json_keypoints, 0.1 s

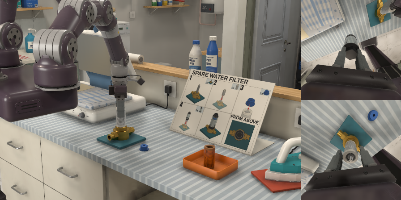R 474 69 129, 0 0 -100, -55 -84 0, 54. L 394 305 334, 0 0 -100, -46 -89 0, 32. Base. Camera -488 -1241 641, 63 73 -27, 76 -65 0
{"right": {"points": [474.4, 69.1, 249.1, 494.3, 100.0, 129.1, 454.1, 38.1, 129.2]}, "left": {"points": [393.4, 305.7, 454.3, 381.8, 282.0, 334.4, 405.7, 328.2, 334.2]}, "base": [0.0, 0.0, 0.000]}

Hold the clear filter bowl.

{"right": {"points": [474.4, 69.0, 249.4, 494.5, 100.0, 129.4, 454.2, 38.2, 129.4]}, "left": {"points": [393.2, 305.6, 454.9, 389.0, 296.2, 334.9, 398.2, 313.9, 334.9]}, "base": [-0.2, 0.1, 0.000]}
